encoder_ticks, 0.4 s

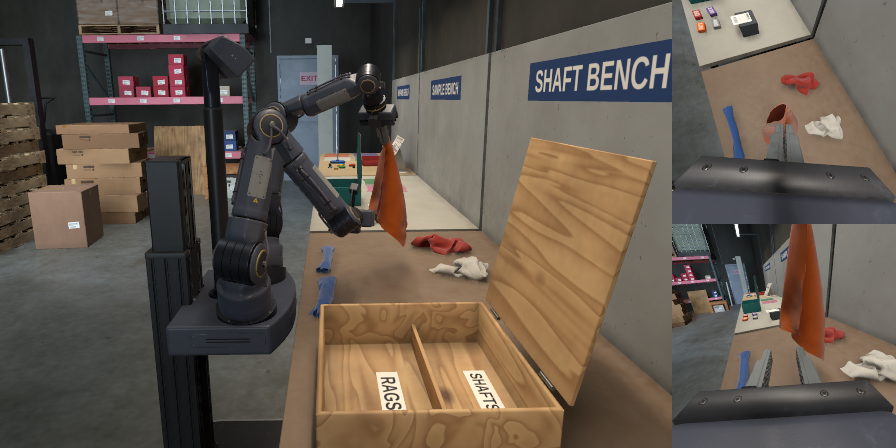R joints -72 41 -57 127 122 73 -142, 381 127 1024, 27 95 -14, 96 -27 0, 34. L joints -51 18 -26 61 -47 104 74, 460 240 1245, 27 51 -82, 89 -45 1, 2. Torso joints 436. Base. Camera 294 -1454 1374, 0 97 -23, 100 -1 -1
1223,2512,1405,3490,3438,2880,437,34,1473,2258,1749,2738,1515,3227,2889,2,436,0,0,2048

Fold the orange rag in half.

1298,2539,1418,3415,3351,2940,473,34,1466,2210,1769,2785,1512,3178,2817,0,436,0,0,2048
